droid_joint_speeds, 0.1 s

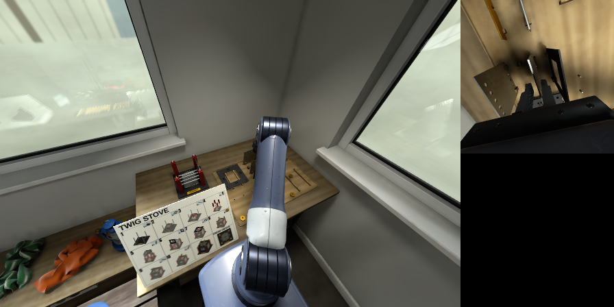R joints 34 64 54 0 62 -125, 551 -337 116, 0 0 -100, -100 -1 0, 19. Torso joints 583. Base. Camera 16 117 813, 66 -31 -69, -43 -90 0

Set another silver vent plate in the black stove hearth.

[0.00, 0.00, 0.00, 0.00, 0.00, 0.00, 0.98, 0.000, 0.000, 0.000, 0.00]
